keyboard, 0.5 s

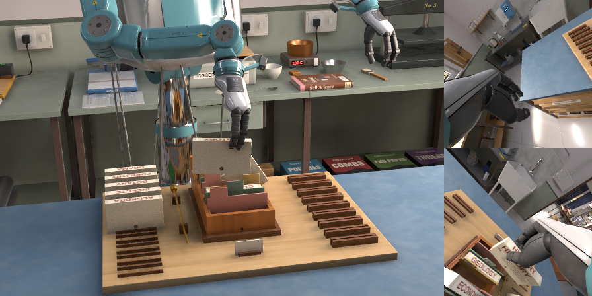R 17 466 1264, -10 100 1, 16 3 -99, 13, tips 19 32 125, 19 61 126, 4 59 124. L 423 409 1728, 0 100 0, -63 0 78, 29, tips 15 -25 124, 21 -69 125, 4 -69 125. Base. Camera 690, -1 36 93, 100 3 0

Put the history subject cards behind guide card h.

R> d25 f15 w5 j1 x13
